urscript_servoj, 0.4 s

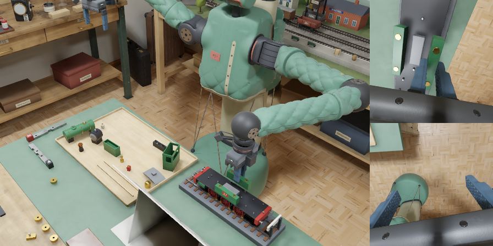R joints -5 118 29 115 -55 96 -145, 558 -449 330, 0 0 -100, 0 -100 0, 110. L joints 110 60 -103 87 -81 95 -71, 829 505 136, 0 0 -100, -99 12 0, 15. Torso joints 467. Base. Camera 1679 924 1047, -64 -49 -60, -61 79 1
servoj([-0.0942, 2.0682, 0.5014, 1.9996, -0.9593, 1.6763, -2.5267]) # right
rq_move(0) # right
servoj([1.9255, 1.0415, -1.7910, 1.5103, -1.4054, 1.6594, -1.2346]) # left
rq_move(220) # left
set_torso([0.467])
set_base([0.000, 0.000, 0.0000])

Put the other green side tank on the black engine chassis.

servoj([1.9247, 1.0406, -1.7905, 1.5125, -1.4051, 1.6587, -1.2308]) # left
rq_move(255) # left
set_base([0.000, 0.000, -0.0002])
